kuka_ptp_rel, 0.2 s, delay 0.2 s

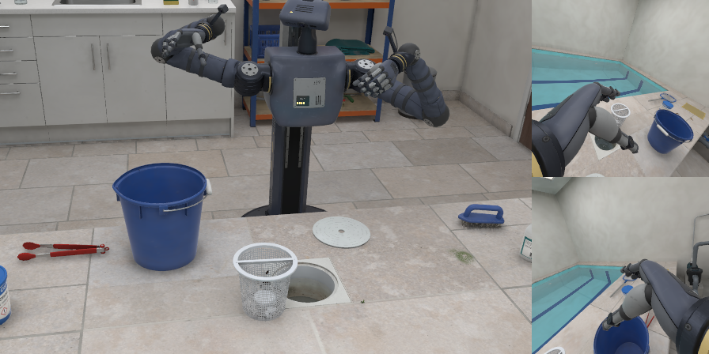R joints 59 114 -10 133 62 -84 115, 379 -474 623, 85 -10 -51, 13 -91 39, 96, tips 15 -12 123, 21 106 124, 4 106 125, -13 107 122, -28 104 102. L joints 72 37 -29 113 -101 69 -111, 504 49 556, -3 -85 -53, -96 18 -24, 96, tips 15 12 123, 21 -106 124, 4 -106 125, -13 -107 122, -28 -104 102. Torso joints 494. Camera 2208 -598 1140, -87 18 -45, 19 98 3

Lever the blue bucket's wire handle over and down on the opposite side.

R: PTP_REL {A1 -0.99, A2 0.19, A3 1.35, A4 -0.76, A5 0.49, A6 -0.04, A7 -0.40}
L: PTP_REL {A1 -0.32, A2 0.08, A3 -0.08, A4 0.25, A5 -0.17, A6 -0.22, A7 0.01}
SET_torso({t1 -4.9})
